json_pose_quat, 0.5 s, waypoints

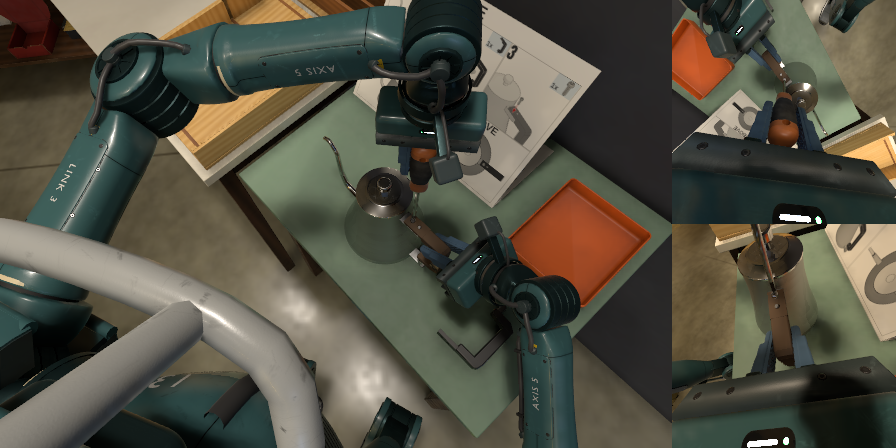R 437 -80 122, 32 72 -61, 92 -40 0, 22. L 461 -32 313, 0 0 -100, -25 97 0, 31. Base. Camera 181 -96 782, 32 26 -91, 42 -90 -11
{"right": {"position": [0.437, -0.080, 0.122], "rotation": [0.240, -0.751, -0.491, -0.370], "gripper": 0.022}, "left": {"position": [0.461, -0.032, 0.313], "rotation": [0.001, -0.129, 0.992, 0.000], "gripper": 0.031}, "base": [0.000, 0.000, 0.000]}

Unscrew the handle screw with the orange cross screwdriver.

{"right": {"gripper": 0.000}, "left": {"position": [0.459, -0.035, 0.314], "rotation": [0.000, 0.373, 0.928, 0.001], "gripper": 0.000}}
